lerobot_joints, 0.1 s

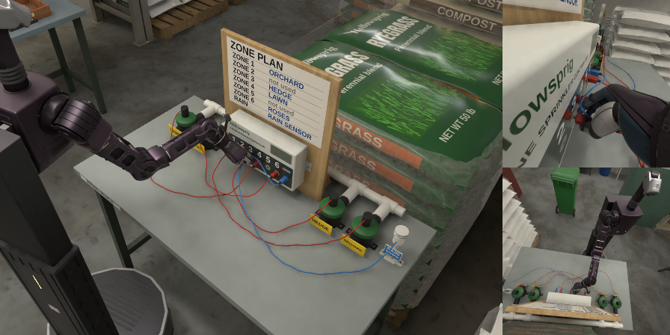R joints 24 3 24 76 -42 -70 101, 524 -418 119, 51 -14 -85, -35 -93 -6, 10, tips 7 31 103, 22 52 106, 5 54 106, -9 36 48, -18 35 43. Torso joints 832. Base. Camera -535 -975 1232, 64 32 -70, 45 -89 0
{"j1.pos": 24.2, "j2.pos": 2.9, "j3.pos": 24.3, "j4.pos": 76.4, "j5.pos": -41.9, "j6.pos": -70.3, "j7.pos": 101.1, "grip.pos": 12, "thumb_x.pos": 6.6, "thumb_y.pos": 30.8, "thumb_z.pos": 103.5, "index_x.pos": 22.1, "index_y.pos": 52.1, "index_z.pos": 106.2, "middle_x.pos": 5.4, "middle_y.pos": 54.4, "middle_z.pos": 105.8, "ring_x.pos": -8.6, "ring_y.pos": 36.3, "ring_z.pos": 47.5, "little_x.pos": -18.5, "little_y.pos": 35.3, "little_z.pos": 43.3, "t1.pos": 832.4, "forward.pos": 0.0, "left.pos": 0.0, "turn_left.pos": 0.0}

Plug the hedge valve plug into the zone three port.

{"j1.pos": 23.7, "j2.pos": 3.0, "j3.pos": 24.5, "j4.pos": 77.1, "j5.pos": -40.8, "j6.pos": -70.0, "j7.pos": 100.1, "grip.pos": 24, "thumb_x.pos": 12.6, "thumb_y.pos": 20.8, "thumb_z.pos": 104.5, "index_x.pos": 21.1, "index_y.pos": 57.1, "index_z.pos": 105.2, "middle_x.pos": 5.4, "middle_y.pos": 57.4, "middle_z.pos": 104.8, "ring_x.pos": -8.6, "ring_y.pos": 33.3, "ring_z.pos": 53.5, "little_x.pos": -17.4, "little_y.pos": 33.3, "little_z.pos": 49.3, "t1.pos": 832.4, "forward.pos": 0.2, "left.pos": 0.2, "turn_left.pos": 0.1}
